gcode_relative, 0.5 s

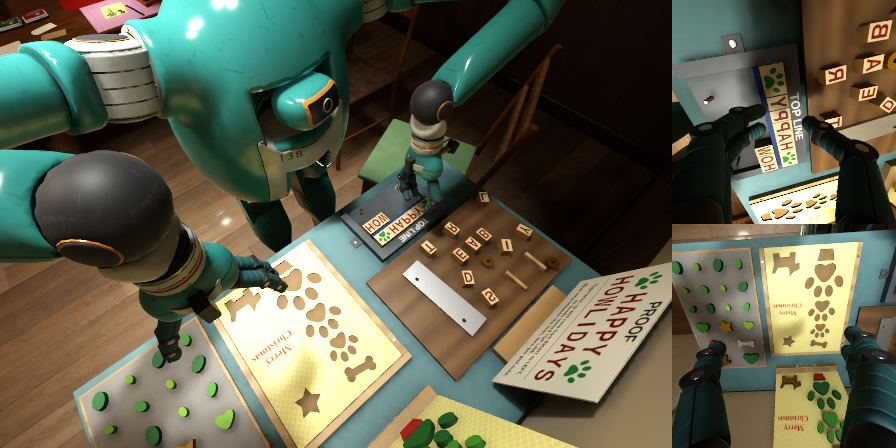R 371 -289 265, 0 0 -100, 0 100 0, 126, tips 0 -75 146, 12 74 147, -12 74 147. L 334 154 77, 17 -4 -98, 96 -21 18, 40, tips 0 29 146, 12 -28 147, -12 -28 147. Base. Camera 557 -248 664, -43 32 -85, 63 78 -3

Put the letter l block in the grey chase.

T2 G91 G1 X62.9 Y128.6 Z-0.6 A2.4 B8.3 C-22.4 S40.2
